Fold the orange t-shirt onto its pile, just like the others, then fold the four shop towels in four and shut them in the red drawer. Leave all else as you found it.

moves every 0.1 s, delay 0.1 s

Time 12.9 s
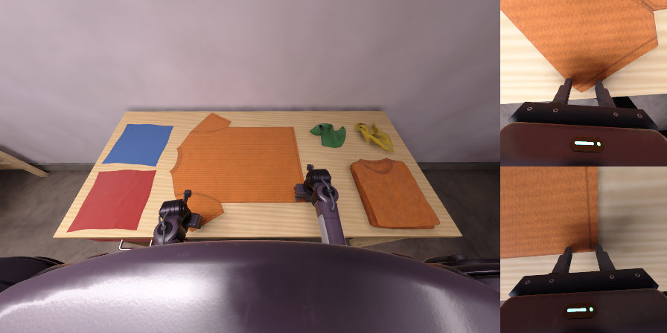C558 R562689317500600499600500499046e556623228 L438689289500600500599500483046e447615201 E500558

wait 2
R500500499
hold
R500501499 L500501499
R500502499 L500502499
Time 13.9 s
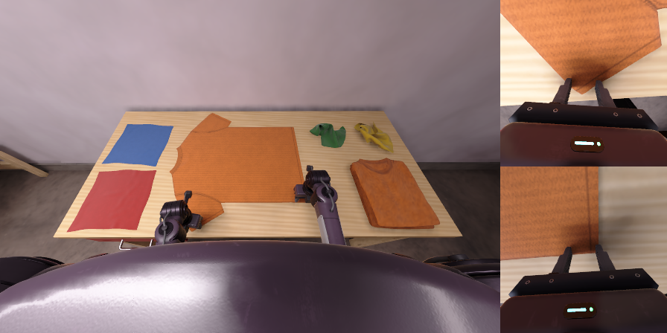C558 R562690318500600500600500499046e556623228 L438690289500600501599500483046e447615201 E500558

R500501499500499500490 L500501499500501501490
R499501499500500500490 L500501499500500500490
hold
R500501499 L500501499499500500496
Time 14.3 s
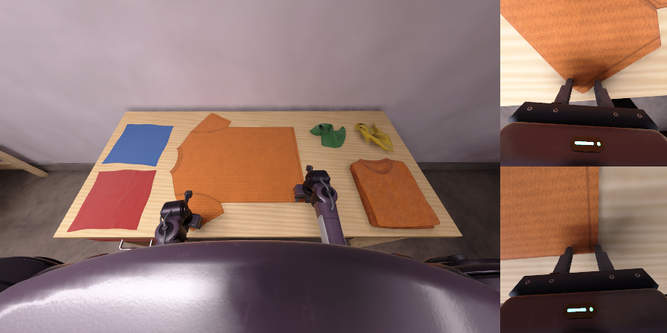C558 R562690318500600500600500500037e556623228 L438690289500600501598500482036e447615201 E500558

hold
R500501499500500501494 L499501498500500500495
hold
R500501499500500500500
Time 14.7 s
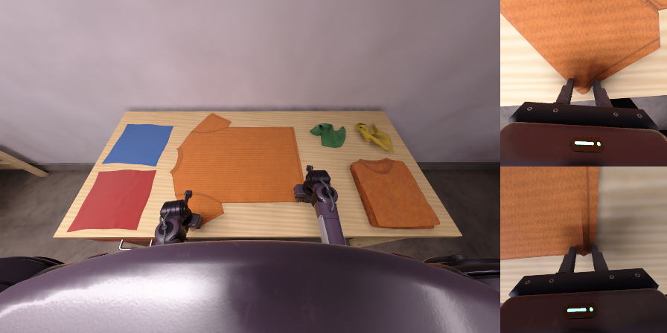C558 R562690318500600500600500500030e556623228 L438690289500600500598500482038e447615201 E500558

L500501499500500501492
hold
hold
hold
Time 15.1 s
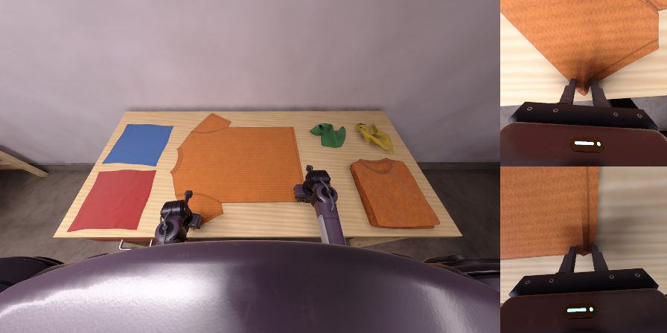C558 R562690318500600500600500500030e556623228 L438690289500600500598500482030e447615201 E500558

R500501499500500500493 L500501499500500500493
hold
hold
R500501499500500500504
